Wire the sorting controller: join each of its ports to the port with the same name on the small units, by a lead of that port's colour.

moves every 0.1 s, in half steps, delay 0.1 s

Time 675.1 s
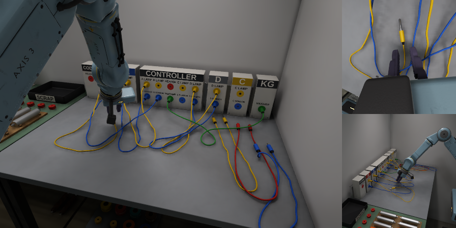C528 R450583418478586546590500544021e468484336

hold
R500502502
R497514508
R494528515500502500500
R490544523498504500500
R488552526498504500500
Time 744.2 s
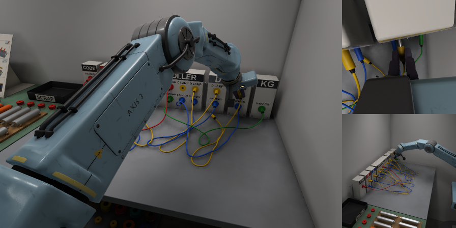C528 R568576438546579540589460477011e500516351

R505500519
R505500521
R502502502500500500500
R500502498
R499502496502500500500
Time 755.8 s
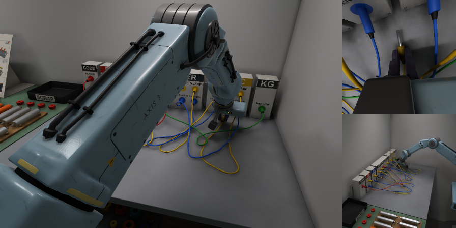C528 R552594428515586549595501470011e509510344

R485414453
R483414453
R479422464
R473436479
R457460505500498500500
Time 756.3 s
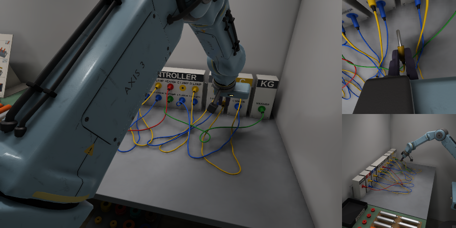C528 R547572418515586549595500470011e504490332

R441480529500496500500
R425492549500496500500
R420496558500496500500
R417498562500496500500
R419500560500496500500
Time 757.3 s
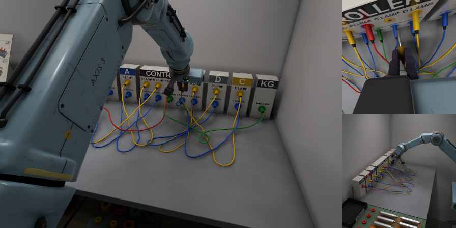C528 R513571441511586550597501476011e483494344

R492524523
R498514512500500500500
hold
hold
hold
hold
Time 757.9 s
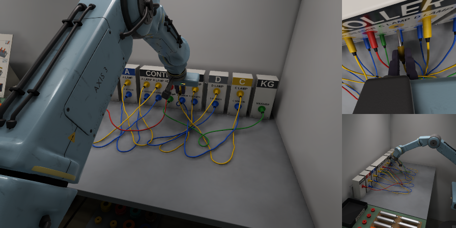C528 R511575445511586550597501476011e482499349

R500500500494502501500
R500502502489502502500
R499502506491502503500
R503500509
R502500511
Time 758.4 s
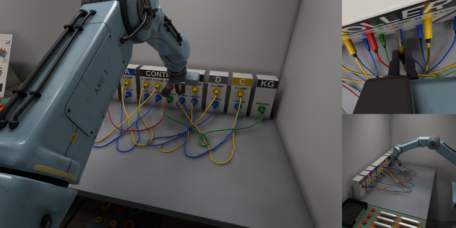C528 R511575446511589545597501475011e481502350

R502500511
R502500512
R504502513
R504500513
R504500511
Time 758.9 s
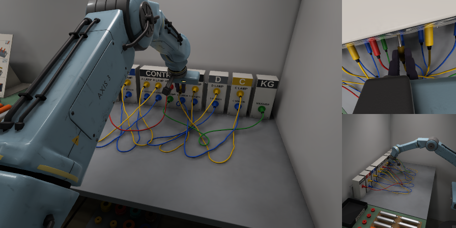C528 R512575449511589545597501475011e482505352

R504500511
R506500513
R506500513
R506500513
R506500515
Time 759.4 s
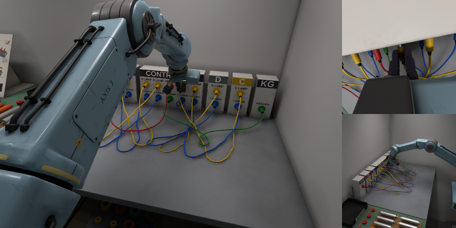C528 R512575451510589544597501475011e482509354

R505500517
R507500521
R507500519
R507500519
R505500517
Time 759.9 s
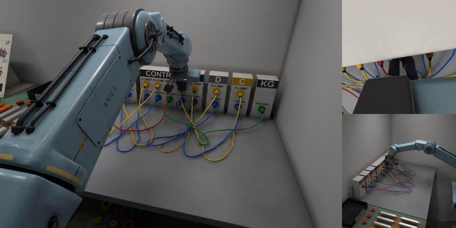C528 R513575454510589544597501475011e483514356

R507500521
R502502502500500500500
R500500498502500498500
R500500498
hold
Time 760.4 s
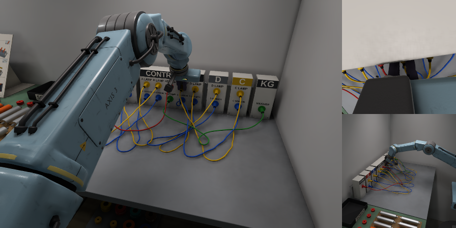C528 R513575455510589544597501475011e483514356

hold
hold
R500500498502500500513
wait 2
R502498500500502498500
hold
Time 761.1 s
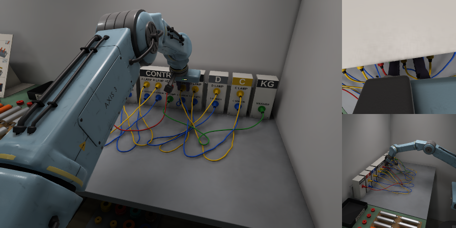C528 R513575455510589545597502475024e483513356

R499484494
R495468483
R489446466
R483430453
R483422443
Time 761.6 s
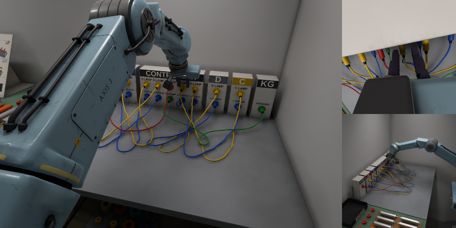C528 R512569451511589545597501475024e482506352

R484424439
R486440449
R489460468
R496482485
hold
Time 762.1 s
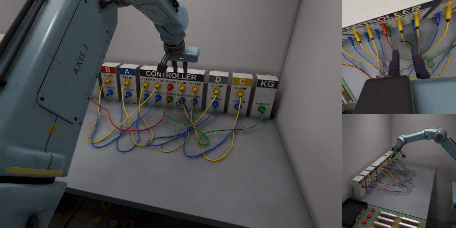C528 R508551438511588545597501475024e477487340

hold
hold
hold
hold
hold
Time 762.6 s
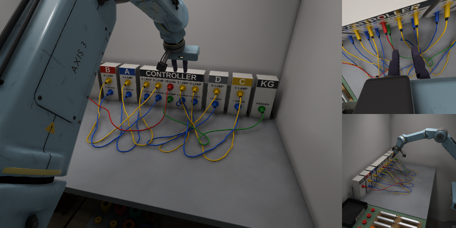C528 R508551437511589545597501475024e477486339

hold
hold
hold
hold
hold
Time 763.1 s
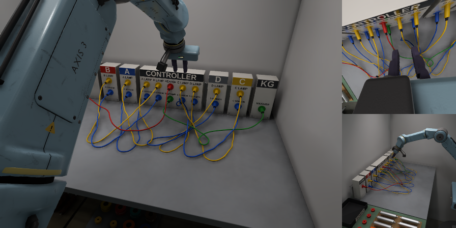C528 R508551437511589545597501475024e477486339

done
